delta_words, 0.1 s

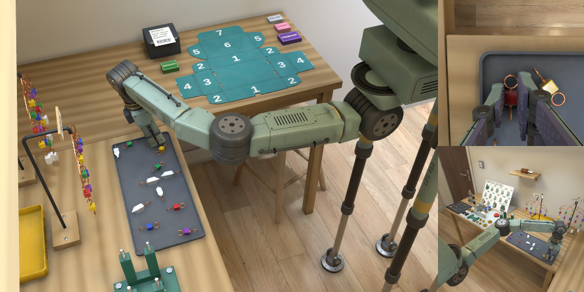R -234 956 1002, 20 98 7, 31 0 -95, 13. Base. Camera 983, -3 71 71, 100 4 0

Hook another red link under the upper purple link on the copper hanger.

R up 6 close 4 B500500500
